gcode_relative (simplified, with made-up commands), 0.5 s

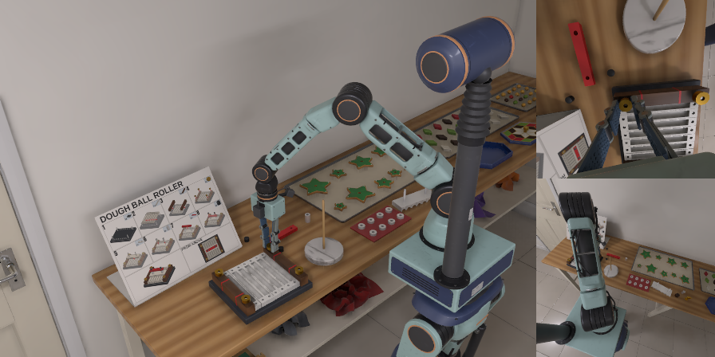R 492 272 82, 0 1 -100, -100 -10 0, 25. Base. Camera -659 1147 1210, 68 -52 -52, -64 -77 -6

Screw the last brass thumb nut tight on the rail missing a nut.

G91 G1 X0.7 Y0.6 Z-0.5 A0.4 B0.8 C-59.9 S13.4
